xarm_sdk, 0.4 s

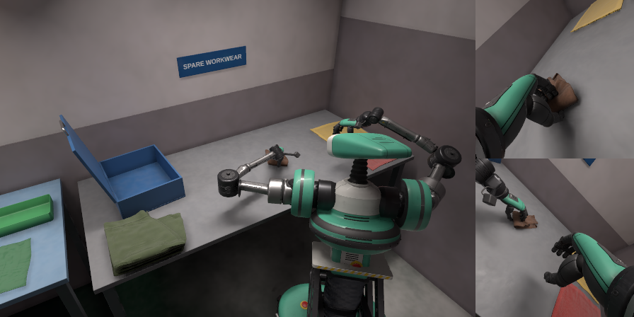R 552 37 203, 12 17 -98, 57 79 21, 48, tips 15 15 125, 21 79 126, 4 78 126, -13 79 121, -27 81 109. L 552 345 26, 28 6 -96, -96 -6 -28, 36, tips 15 -22 124, 21 -73 125, 4 -72 125, -12 -73 122, -28 -73 109. Base. Camera -898 207 1003, 81 21 -55, 22 -97 -4
right.set_servo_cartesian([552.4, 36.6, 203.1, 167.9, 0.0, 144.4])
right.set_gripper_position(426)
right.move_thumb(14.9, 15.5, 124.6)
right.move_index(21.2, 78.8, 125.6)
right.move_middle(4.2, 78.4, 125.7)
right.move_ring(-12.8, 79.0, 121.4)
right.move_little(-27.4, 81.2, 109.5)
left.set_servo_cartesian([551.7, 345.0, 25.7, -163.8, 2.1, -86.0])
left.set_gripper_position(318)
left.move_thumb(15.1, -21.6, 124.4)
left.move_index(20.9, -72.7, 125.3)
left.move_middle(3.9, -72.4, 125.3)
left.move_ring(-12.4, -72.7, 121.8)
left.move_little(-27.7, -73.2, 108.9)
base.move(0.0, 0.0, 0.0)

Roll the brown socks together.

right.set_servo_cartesian([552.8, 36.8, 202.9, 167.9, 0.0, 144.4])
right.set_gripper_position(424)
right.move_thumb(14.8, 15.1, 124.7)
right.move_middle(4.3, 78.3, 125.7)
right.move_ring(-13.0, 79.3, 121.2)
right.move_little(-27.4, 81.4, 109.5)
left.set_servo_cartesian([557.6, 345.5, 23.2, -163.9, 2.1, -86.0])
left.set_gripper_position(206)
left.move_thumb(15.2, -28.2, 124.5)
left.move_index(20.9, -65.6, 125.3)
left.move_middle(3.9, -65.0, 125.4)
left.move_ring(-12.4, -64.4, 121.8)
left.move_little(-27.8, -64.4, 109.0)
base.move(0.0, -0.1, 0.0)
